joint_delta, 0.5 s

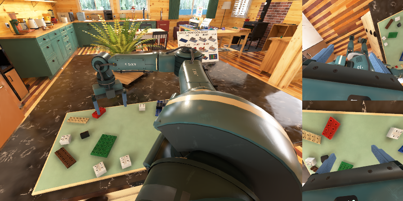R joints 100 74 -102 95 -87 87 56, 440 -433 82, 0 0 -100, -58 -81 0, 110. L joints 163 30 -114 82 -31 115 -128, 312 164 487, 0 0 -100, 0 -100 0, 110. Torso joints 433. Base. Head -64 35. Camera 68 -79 459, 36 -73 -57, -90 -44 0

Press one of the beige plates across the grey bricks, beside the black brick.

R479269486267543474734500 L500498500496500503499500 T498 B500500500 E500500
